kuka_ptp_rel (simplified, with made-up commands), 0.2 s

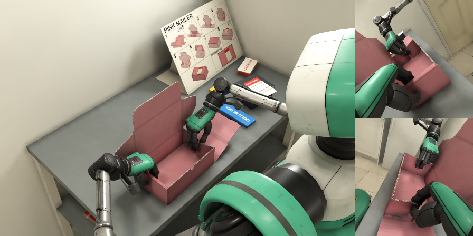R joints 35 28 -32 72 84 -83 -64, 463 -133 52, -19 16 -97, 14 98 13, 0, tips 15 46 120, 21 56 124, 5 58 124, -10 42 56, -21 42 51. L joints 39 39 -50 84 95 -62 -67, 460 93 56, 2 -19 -98, -5 98 -19, 6, tips 16 -37 123, 24 -58 125, 4 -57 124, -11 -45 57, -22 -41 53. Torso joints 378. Base. Camera -145 510 983, 55 -49 -67, -66 -75 0

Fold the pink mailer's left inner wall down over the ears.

R: PTP_REL {A1 -0.19, A2 0.14, A3 0.04, A4 0.39, A5 0.00, A6 0.05, A7 0.15}
L: PTP_REL {A1 0.61, A2 1.09, A3 -0.49, A4 2.91, A5 -1.87, A6 0.12, A7 3.92}
L: GRIP(8.0)
L: SET_thumb({thumb_x -0.2, thumb_y 1.7, thumb_z -0.5})
L: SET_index({index_x 0.2, index_y -2.3, index_z 0.0})
L: SET_middle({middle_x -0.7, middle_y -1.4, middle_z 0.3})
